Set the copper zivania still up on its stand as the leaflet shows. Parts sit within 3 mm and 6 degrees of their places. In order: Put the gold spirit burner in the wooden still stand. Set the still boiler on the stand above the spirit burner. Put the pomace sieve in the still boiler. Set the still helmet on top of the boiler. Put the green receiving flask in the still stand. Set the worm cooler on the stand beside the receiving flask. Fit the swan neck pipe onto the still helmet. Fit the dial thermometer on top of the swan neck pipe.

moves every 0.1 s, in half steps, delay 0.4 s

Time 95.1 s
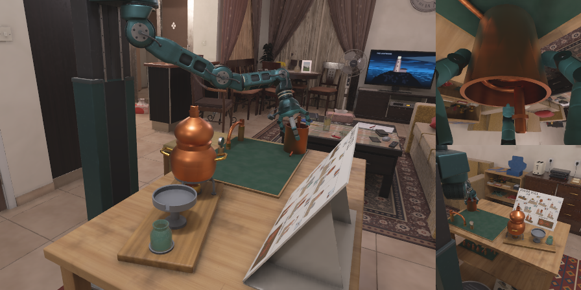C520 R588591556543589514514478596099t500440653i547527652m449529652e500535546

R496448480504498496500
R497436462506496497500
R500436436506494497500
R506442411506496497500
R505454399506498495500
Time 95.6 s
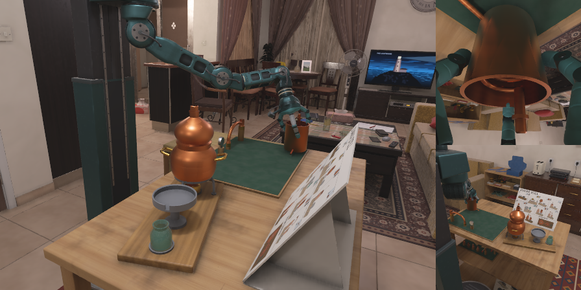C520 R589586555543589515514477596098t500440653i547527652m449529652e499536545

R503458395506500495500
R497462394504500496500
R495458394501498494500
R489460397501498494500
R483460397502498496500
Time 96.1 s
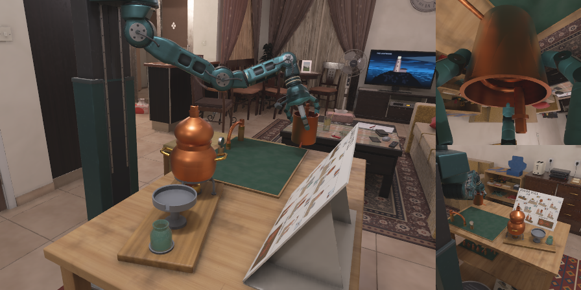C520 R591572533545587521510471595098t500440653i547527652m450529652e501536531

R477460398500498496500
R471458398500498496500
R465462401500496498500
R463464401498496498500
R459466401498496496500
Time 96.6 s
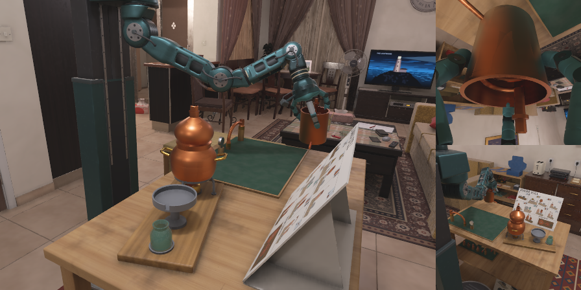C520 R589563508547585523507470595098t500440653i547527652m450529652e501535518

R453466402i469480492m532482494
R449468404498498498500i469480492
R446468406496496498500i469480492
R442470411496496498500i469480492
R438470411i469480492
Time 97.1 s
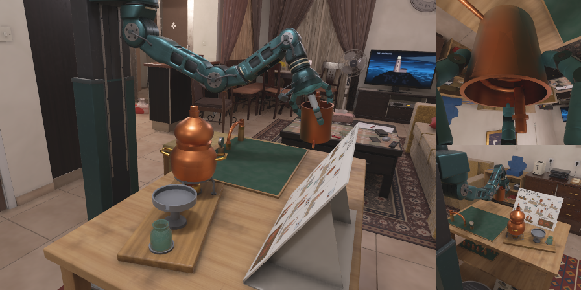C520 R580553482549584524503471596098t500440653i547527652m450529652e498533503

R434470413498498498500i469480492
R432468416496496498500i469480492m532482494
R427470420496496500500i469480492m532482494
R423472422496496502500i469480492m532482494
R421476427496496502500i469480492m532482494
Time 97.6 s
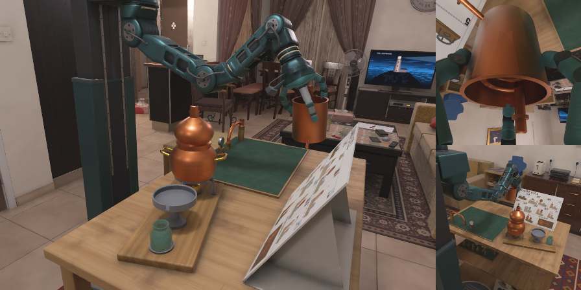C520 R564544455549584523500474597098t500440653i547527652m450529652e489531484

R417480429496496502500i469480492m532482494
R414486431496496502500i469480492m532482494
R410494436498496502500i469480492m532482494
R406502440498496504500i469479492m532482494
R405510442499496506500i469479492m532482494
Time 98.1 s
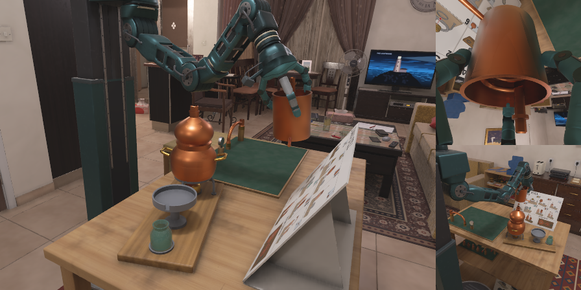C520 R546538437547585522497477597098t500440653i547527652m450529652e481529474

R405518446499496506500i469479492m532482494
R405524450498496504500i469479492m532482494
R406532456500496504500i469479492m532482494
R404536458500498504500i469479492m532482494
R404542462500498504500i469479492m532482494
